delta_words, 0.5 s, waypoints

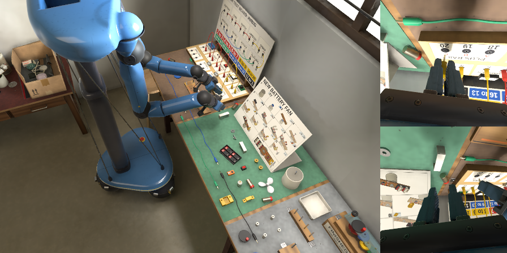R 178 1219 1073, 47 76 44, -69 0 72, 21. L 182 1266 1235, 64 77 8, -13 0 99, 10. Base. Camera 1339, 0 80 61, 100 0 0

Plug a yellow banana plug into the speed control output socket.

R down 1 near 1 tipaway 0 L right 3 down 4 away 1 tipaway 0 close 10 B500500500
